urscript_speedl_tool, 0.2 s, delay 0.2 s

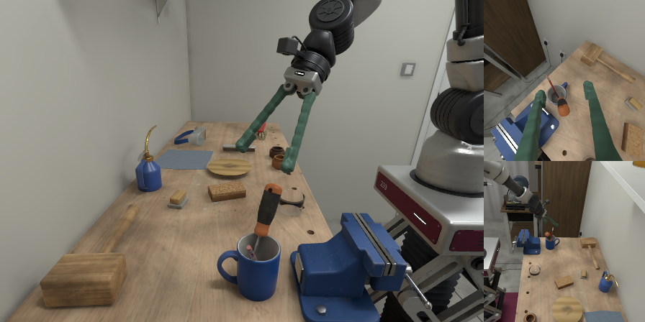R 42 155 423, -45 80 -38, -77 -13 63, 80. Camera 413, 1 37 93, 100 -2 0

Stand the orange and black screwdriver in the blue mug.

speedl(in_tool([0.047, 0.017, -0.018, -0.04, 0.09, 0.00]), a=5)
rq_move(16)
